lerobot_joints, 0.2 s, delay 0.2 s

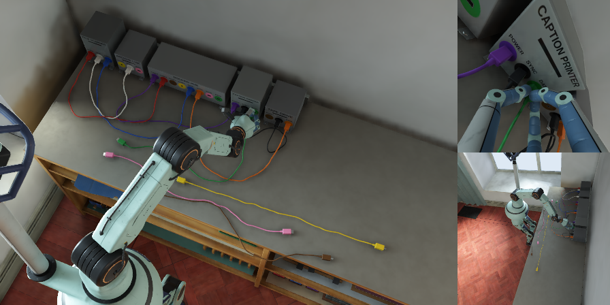R joints 20 54 89 -27 -33 79, 711 -203 877, 87 -6 -50, 18 -89 42, 4, tips 0 -13 146, 0 0 139, -13 10 147. Torso joints 286. Base. Camera -206 -454 2512, 41 15 -90, 36 -93 0
{"j1.pos": 19.5, "j2.pos": 54.0, "j3.pos": 89.2, "j4.pos": -27.4, "j5.pos": -32.8, "j6.pos": 79.0, "grip.pos": 3, "thumb_x.pos": 0.0, "thumb_y.pos": -13.4, "thumb_z.pos": 145.8, "index_x.pos": -0.1, "index_y.pos": 0.4, "index_z.pos": 139.4, "middle_x.pos": -13.0, "middle_y.pos": 10.1, "middle_z.pos": 146.8, "t1.pos": 285.6, "forward.pos": 0.0, "left.pos": 0.0, "turn_left.pos": 0.0}

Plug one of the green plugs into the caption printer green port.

{"j1.pos": 19.8, "j2.pos": 52.9, "j3.pos": 90.8, "j4.pos": -27.4, "j5.pos": -33.8, "j6.pos": 78.6, "grip.pos": 20, "thumb_x.pos": 0.0, "thumb_y.pos": -22.6, "thumb_z.pos": 146.9, "index_x.pos": 20.4, "index_y.pos": 12.0, "index_z.pos": 147.0, "middle_x.pos": -19.4, "middle_y.pos": 10.9, "middle_z.pos": 146.8, "t1.pos": 285.7, "forward.pos": 0.5, "left.pos": -0.1, "turn_left.pos": 0.0}
